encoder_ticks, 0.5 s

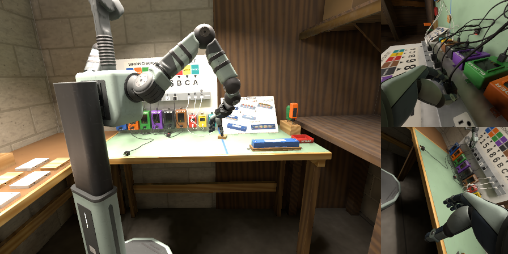R joints 143 29 -52 116 -54 -31 -98, 332 -378 175, 0 0 -100, 43 90 0, 76, tips 13 -5 104, 18 83 105, 3 84 105, -10 84 102. L joints 144 20 -38 100 -51 1 -93, 562 408 292, 59 33 -73, -52 86 -3, 24, tips 13 -19 105, 20 -54 106, 6 -55 105, -9 -37 47. Torso joints 829. Base. Camera -497 -771 447, 81 53 -25, 54 -84 -5
3672,2375,1460,3369,1435,1697,927,76,13,-5,104,18,83,105,3,84,105,-10,84,102,3692,2276,1616,3190,1466,2064,985,24,13,-19,105,20,-54,106,6,-55,105,-9,-37,47,829,0,0,2048

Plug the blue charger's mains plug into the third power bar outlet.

3673,2374,1459,3370,1435,1697,927,76,13,-5,104,18,83,105,3,84,105,-10,84,102,3717,2253,1590,3266,1453,2072,935,30,13,-18,105,20,-61,106,6,-59,105,-9,-36,50,829,0,0,2048
